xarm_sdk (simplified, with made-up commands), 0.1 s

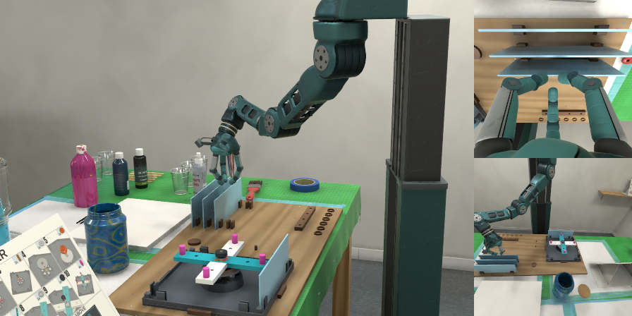R 403 -410 150, 0 0 -100, -71 -71 0, 21, tips 0 -18 152, 16 9 152, -16 10 153. Base. Camera 232 1608 753, 6 -97 -25, -100 -6 -3
arm.set_servo_cartesian([402.7, -409.6, 150.0, -180.0, -0.1, -45.2])
arm.set_gripper_position(121)
arm.move_thumb(0.0, -18.4, 152.1)
arm.move_index(16.4, 9.4, 152.4)
arm.move_middle(-16.5, 9.5, 152.7)
base.move(0.0, 0.0, 0.0)

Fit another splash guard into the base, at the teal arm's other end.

arm.set_servo_cartesian([404.9, -409.4, 148.7, -180.0, 0.0, -45.1])
arm.move_thumb(0.0, -18.5, 152.1)
arm.move_index(16.2, 8.8, 151.7)
arm.move_middle(-16.4, 9.5, 152.8)
base.move(-0.5, 0.0, 0.0)
